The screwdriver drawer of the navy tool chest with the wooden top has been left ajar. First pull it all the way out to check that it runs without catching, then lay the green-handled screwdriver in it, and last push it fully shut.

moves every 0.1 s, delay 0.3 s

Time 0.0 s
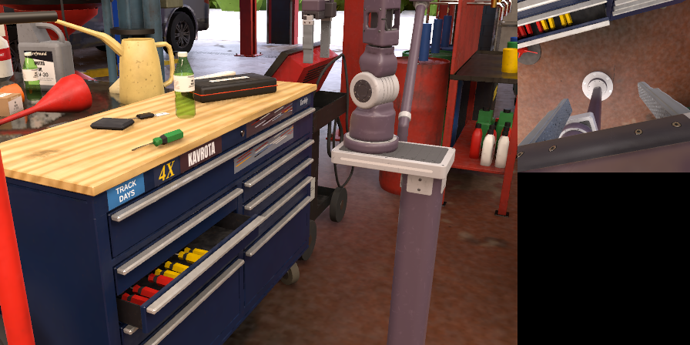C520 R538550607500600500545500589110e566474552

hold
R498503499500499500500
R494509496500497501496
R487520492501493501500
R480531488502488502493
R474539484502484503500
R470544482502483504497
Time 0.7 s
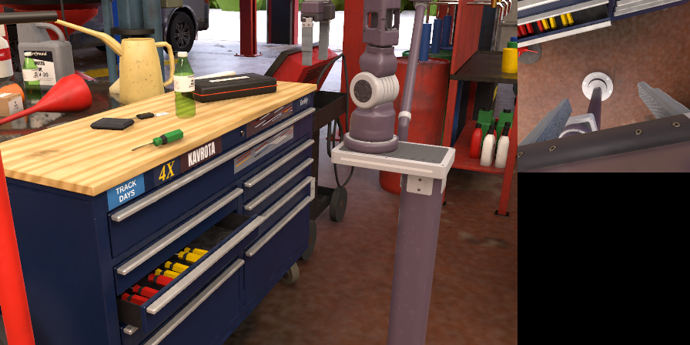C520 R536552606499600500543500590107e566474552

R468547481502482504500
R468547481503482504496
R468547481503481504500
R468547481504481504497
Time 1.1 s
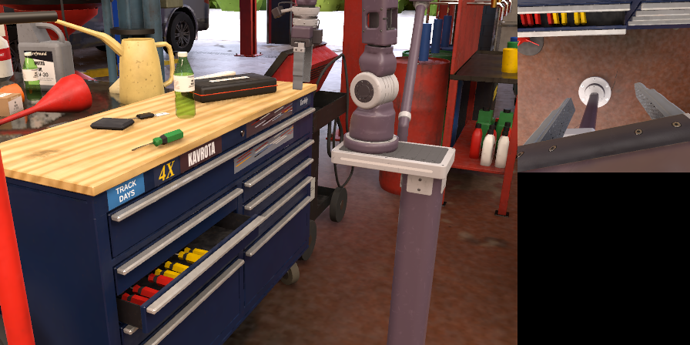C520 R526568600496600502524499597100e564474554

R468548481504482504500
R468548481504482504497
R467547480503481504500
R467547479503481503497
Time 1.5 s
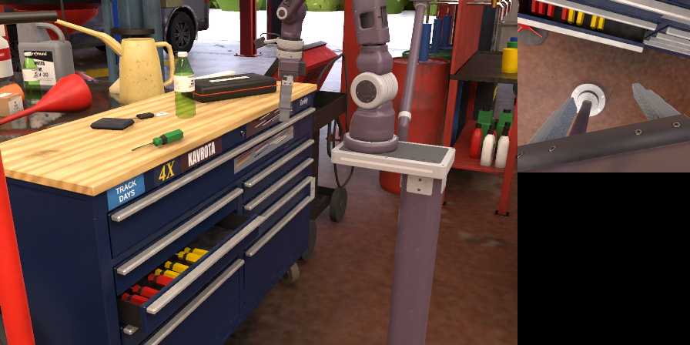C520 R514587593492600505499495600093e554476560

R468548479504481503500
R468548480505482503496
R468547481505482504500
R468547481505482503500
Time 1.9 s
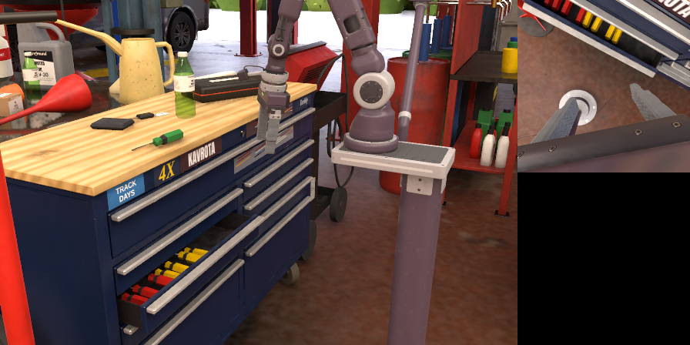C520 R502606585487599507475490596087e534482564

R468548482506482503500
R468548482506482503495
R468549484506482503500
R469550486506482502500
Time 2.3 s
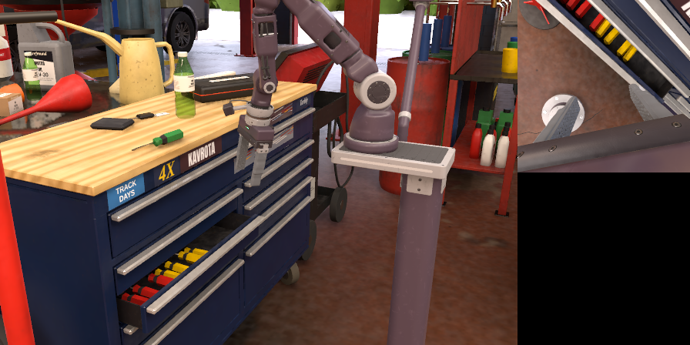C520 R491622578482598509456484588083e508498552

R470552490506483502500
R471553492506483502497
R473554496506483502500
R474555499506484502500
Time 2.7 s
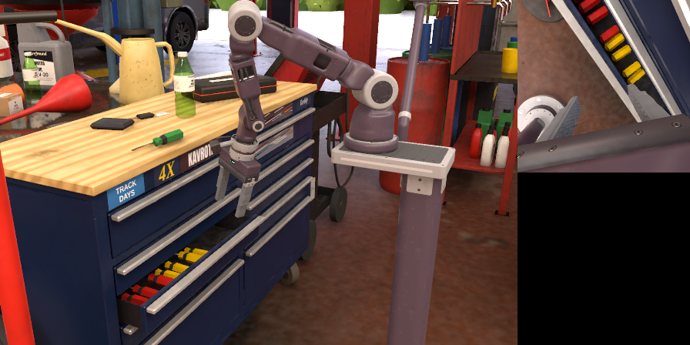C520 R478644571477597512435475572078e492520538

R476556503506485501500
R478555505506486501500
R482550507504490501500
R485542506502494502500
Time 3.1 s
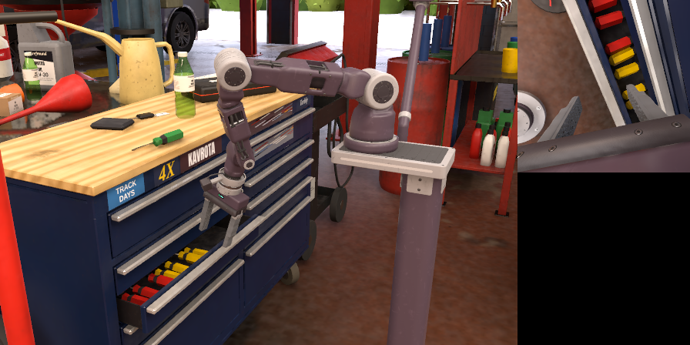C520 R469662570473595514423470556075e486544531

R488532506
R491524505501499501500
R494514503
R497506501
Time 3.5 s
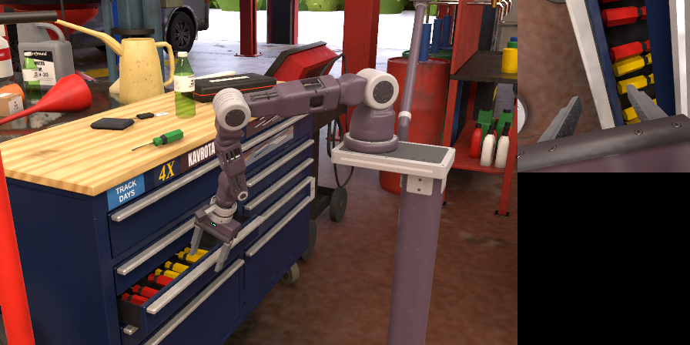C520 R461684572470594515416467543075e485565530

hold
R500500501500500500460
R500500500500500500460
R500500500500500500460
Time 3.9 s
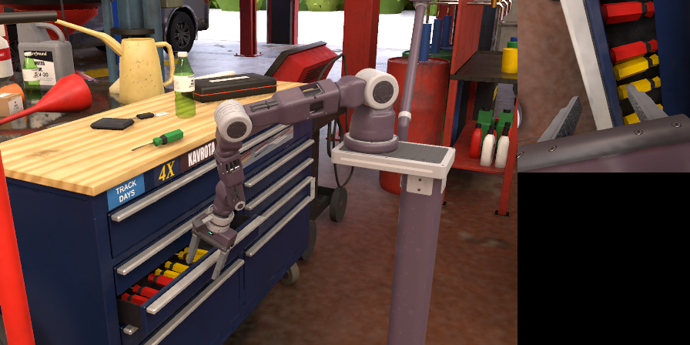C520 R459689573469594515416466542075e485572531

hold
R500500500500500500460
R501501500500500500475
hold
hold
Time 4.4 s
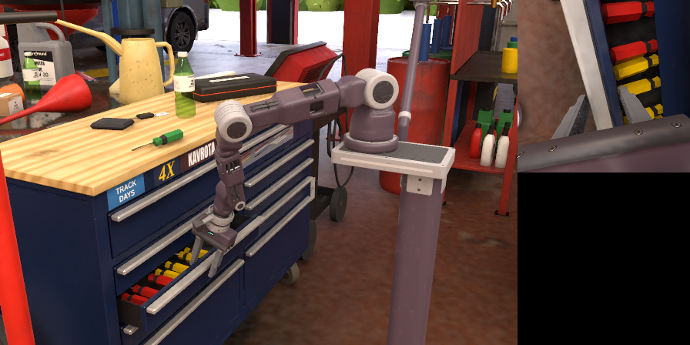C520 R459689573469594515416466542045e485572531

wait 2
R504501498
R509501496
R519501491
R526501487
R536501482
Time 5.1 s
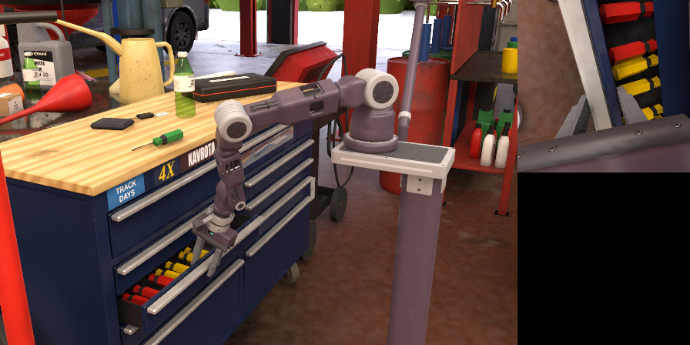C520 R460689573469594515416466543045e485572531

R542501479500500498500
R547501476
R548501476e509503480
R549501476e504500492
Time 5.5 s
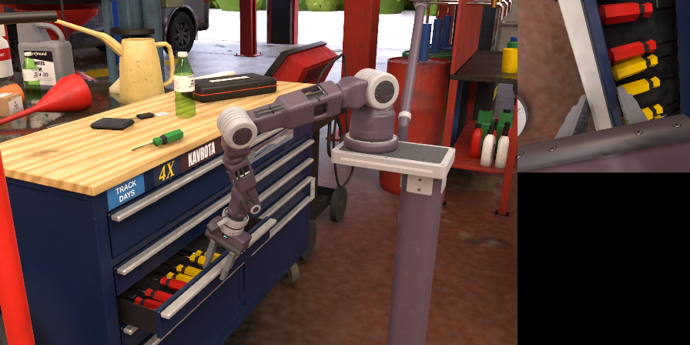C520 R470689567468593515417464542045e488574524

R549501475499500496500e499498502
R550502475e497500505
R549502476e498504506
R549502476e498508509
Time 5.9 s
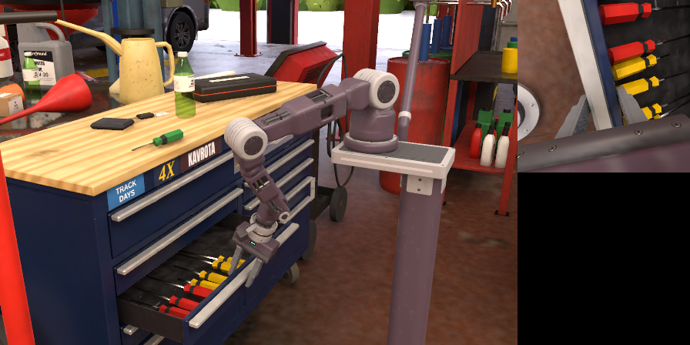C520 R488688558467593516417463542045e493577514

R548502476e500512506
R542502479e502512504
R536502483e501512506
R525502488e499508506
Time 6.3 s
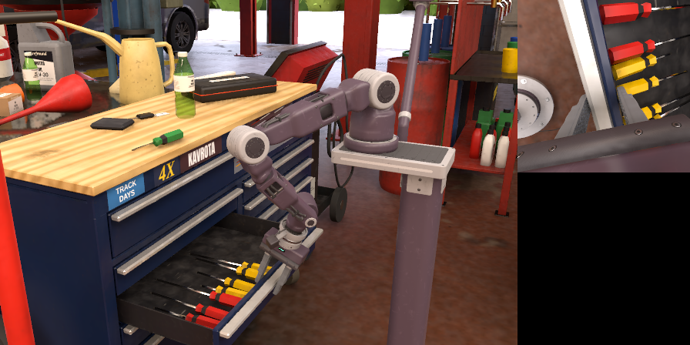C520 R506688549467593516417463542045e494580514

R518502492e500504504
R513502495498500496500e500501501
R510502496
R507502498
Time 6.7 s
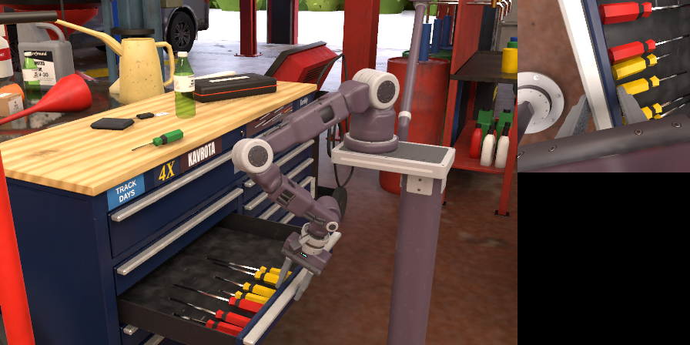C520 R518688543467593516417464542045e496587514

R507502498
hold
hold
R500500500500500500500
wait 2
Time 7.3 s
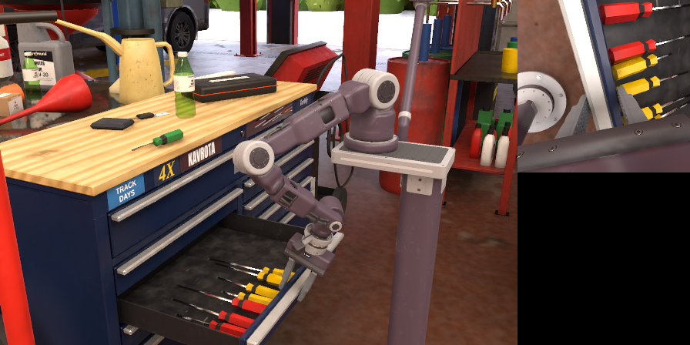C520 R519688543468594515417465542045e496587513

hold
R500500500500500500531
hold
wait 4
R501498499500500499500
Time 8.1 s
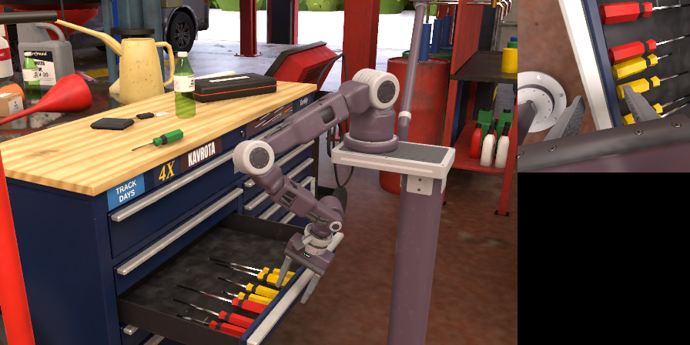C520 R520688543468594516417465542075e496587513

R505492498499500497500
R506482498499500497500e489487512
R502468500499500498500e484476516
R490461505499500499500e481462517
R473463513499500498500e479447523
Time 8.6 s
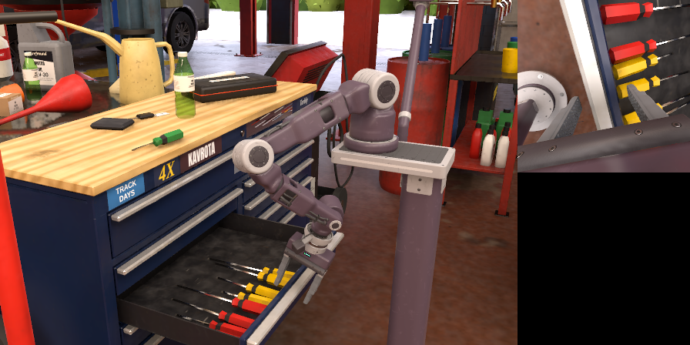C520 R520687542470594515416466542076e496586513

R460471520498500498500
R452476525498501497500
R451476526499501497500
R452474526499501497500
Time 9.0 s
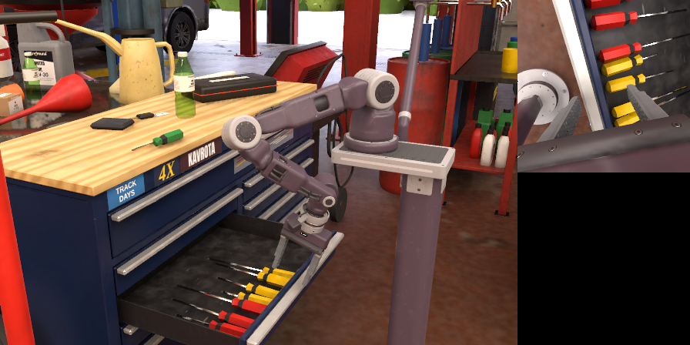C520 R517674544473595514415469543076e489572520

R454470525499501497500
R456466524498501497500
R459462522498500497497
R463458520498500497500
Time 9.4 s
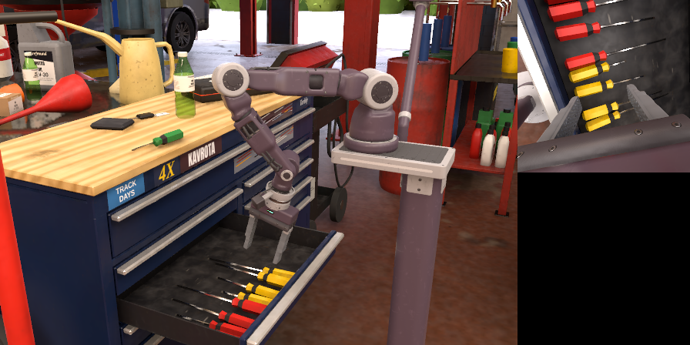C520 R498664554477597512414474544076e484547534

R468455518499501497495
R473451516499501497500
R478448515498501497497
R483445512498501497500
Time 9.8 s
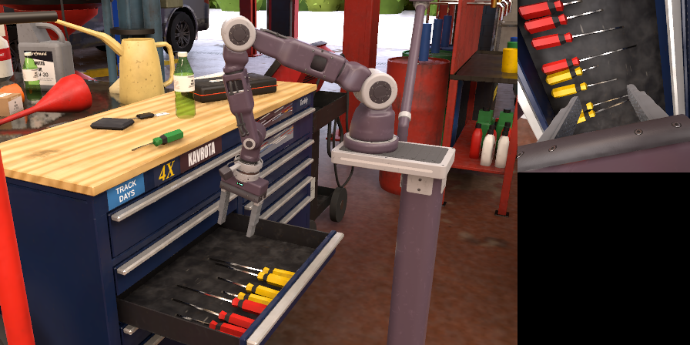C520 R482650562482598509413480545076e489524543

R486443510499501497500
R487443509499501497500
R485444510498501497495
R481446513498501496500e520481509
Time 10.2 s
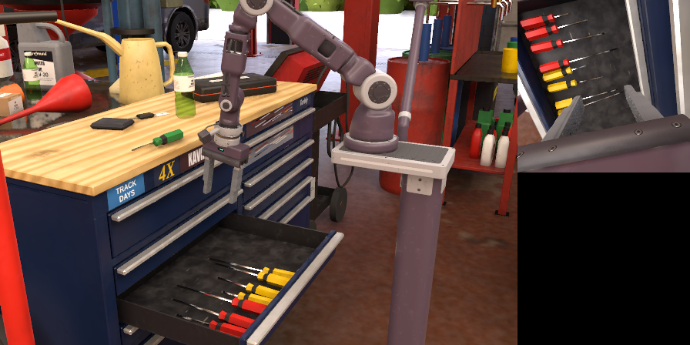C520 R473629568486599507413485547068e500506548

R476449515498501496500e511490510
R471454518498501496500e501499512
R465459520498501496497
R459467523498500496500
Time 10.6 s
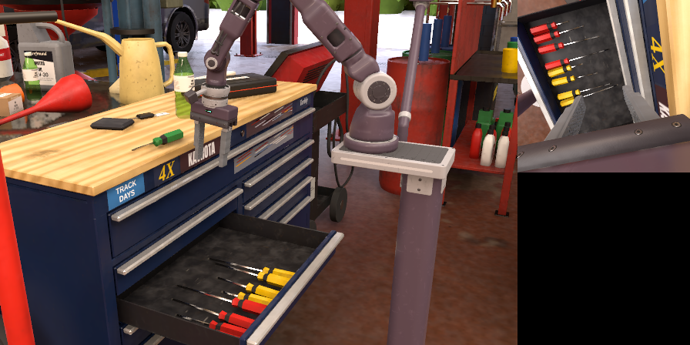C520 R467607572490599505413489548063e511495551

R456474524498500497500
R454481525498500497500
R459488521498501498500
R469496516
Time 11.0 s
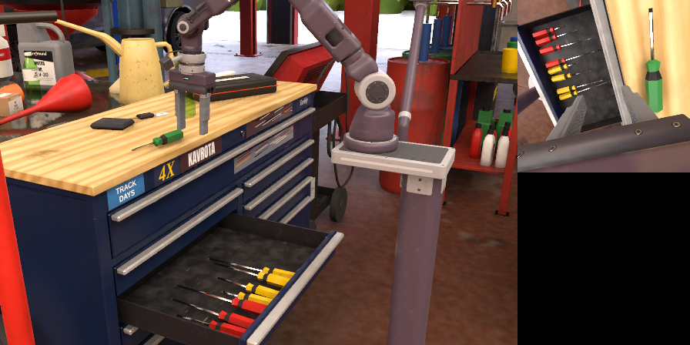C520 R454590580496600503413495549060e509497556

R480500509499500500500
hold
hold
hold
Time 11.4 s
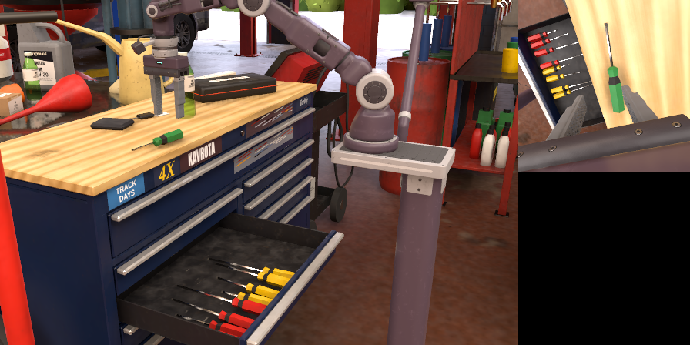C520 R440583589500600501413500550060e497512565

hold
R499501500
hold
R500502501500501500496
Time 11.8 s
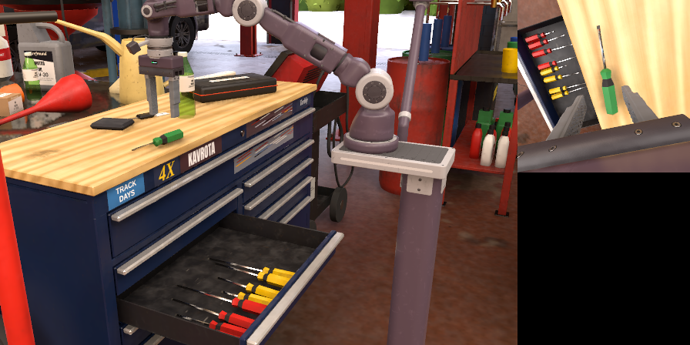C520 R437583590500600500413500550060e495516566

R500506503
R501513506500502500485
R501523511500503500500
R502531513500504500484
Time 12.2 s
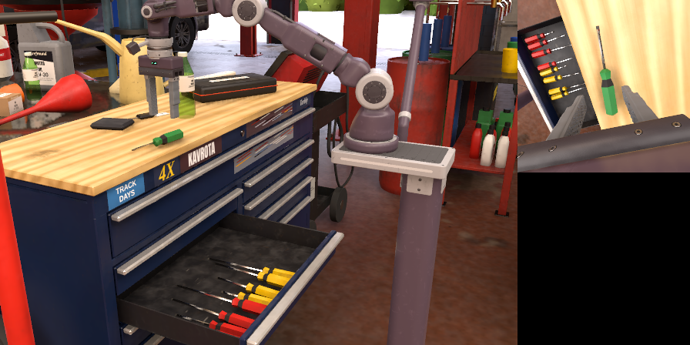C520 R437584590500600500414500550060e495516566

R501535511500504500500
R501533507
R500524503
R500515501
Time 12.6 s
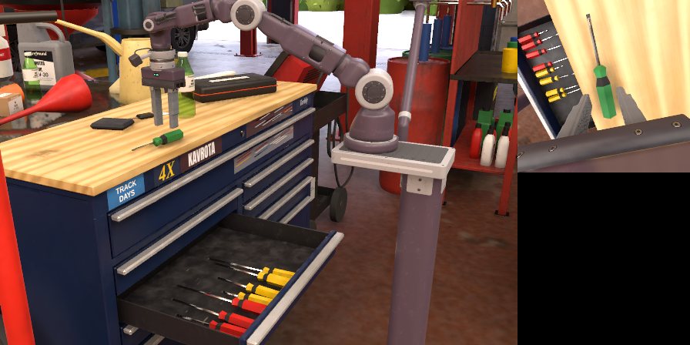C520 R437593594500600500416500554042e494518568

R500507500
hold
hold
R500500500500500500460
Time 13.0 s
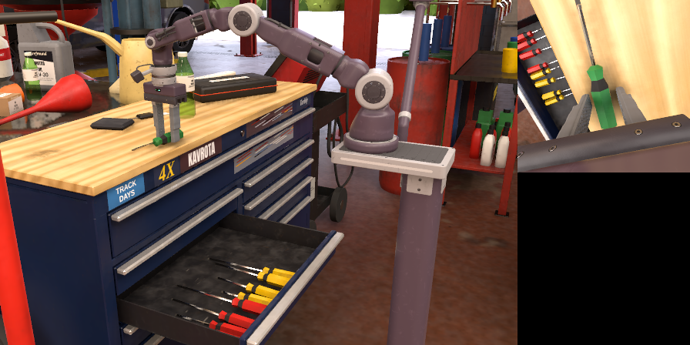C520 R438602595500600500416500555042e492521569

R500500500500500500460
R500500500500500500460
R500500500500500500464
hold
hold
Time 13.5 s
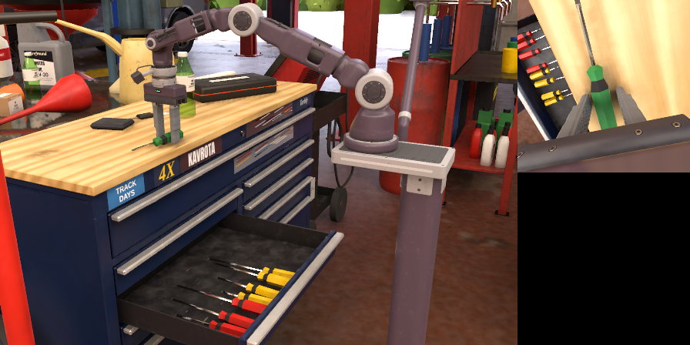C520 R438602595500600500416500555036e492521569

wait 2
R500493500500501500500
R501485500500503500500
R504471499500506500500
R512463499500509500500
R528468498500512500500
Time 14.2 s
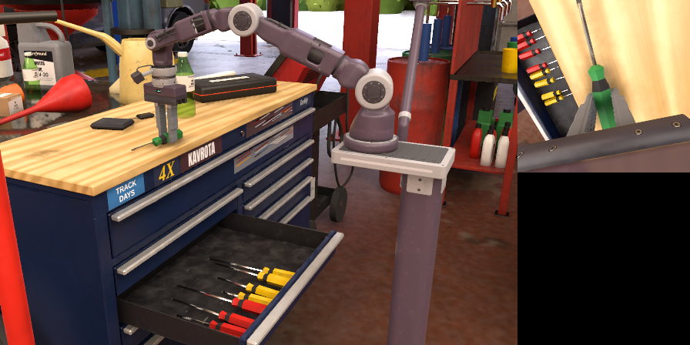C520 R438602595500600500416500555025e492521569

R545482498500514500500
R556497497500516499500e533456485
R560506497500517499500e530464485
R558515497499517499500
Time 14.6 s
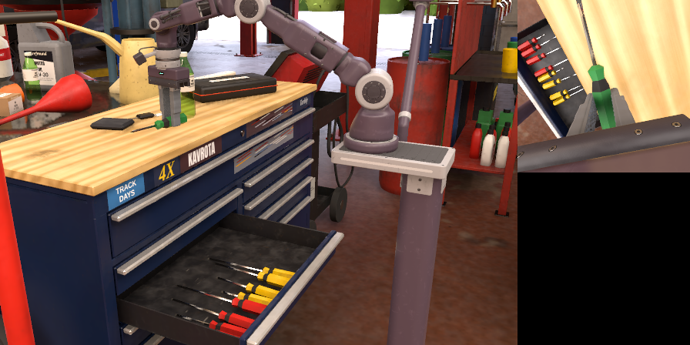C520 R442590595499600500423499564025e498512568

R557521498499518499500
R554528499500518498500
R551533499500518498500
R546538500500518499500
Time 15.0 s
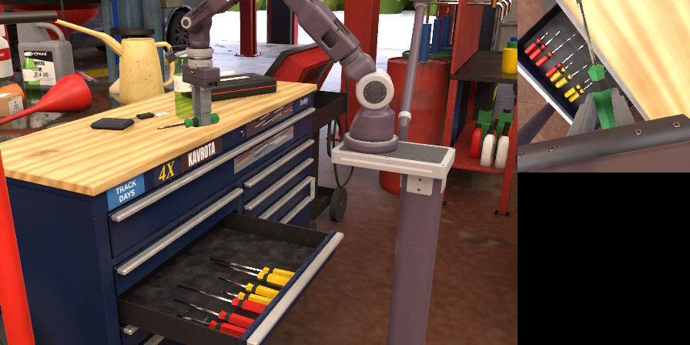C520 R464591594499600500439499579025e510496563

R542542501500518499500
R538546501500518499500
R534549501500517499500
R529551502500516500500
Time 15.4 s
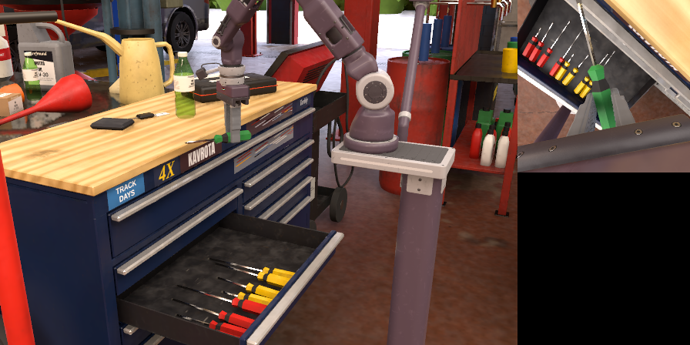C520 R484604594499600500460500592025e514493562

R525553502500515500500
R523554502500515500500
R522554502500516500500
R521554502500516500500
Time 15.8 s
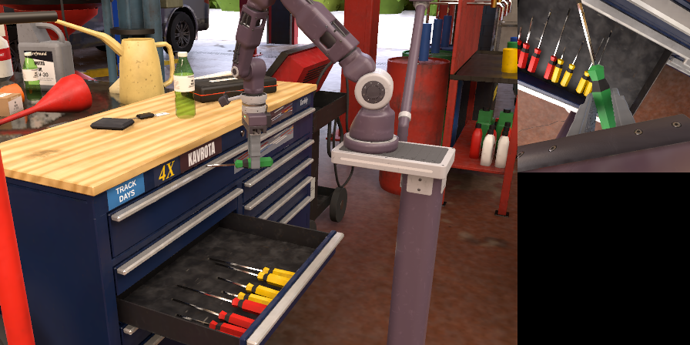C520 R497623595500600500483500598025e508501570

R522554502500515500500
R522555502500515500500
R521554502500515500500e510557549
R520554503500515500500e515559545
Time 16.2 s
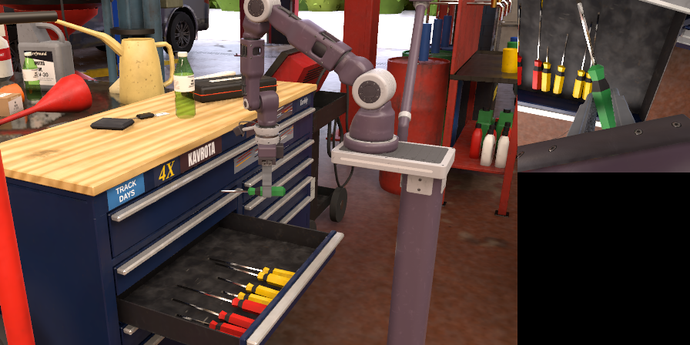C520 R506645596500600500504500600025e501517587

R520554503499515500500e518560539
R517552502499513501500
R513549501500512501500
R508545501501509500500
